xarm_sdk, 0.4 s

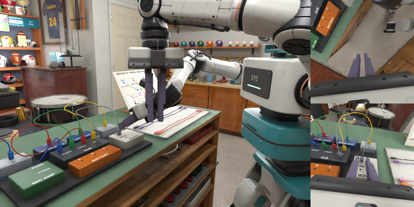R 635 -34 102, 65 -49 -58, -61 -80 0, 25. L 519 261 227, -1 8 -100, -99 -15 0, 14. Base. Camera 530 760 380, -2 -97 -23, -100 2 1
right.set_servo_cartesian([634.8, -34.5, 101.9, 180.0, -54.6, -37.2])
right.set_gripper_position(164)
left.set_servo_cartesian([518.7, 260.9, 226.7, -179.8, 4.7, -81.4])
left.set_gripper_position(91)
base.move(0.0, 0.0, 0.0)

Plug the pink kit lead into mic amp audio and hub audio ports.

right.set_servo_cartesian([613.2, -53.9, 165.2, 179.6, -47.2, -27.0])
left.set_servo_cartesian([519.0, 246.2, 225.7, -179.9, 7.9, -82.6])
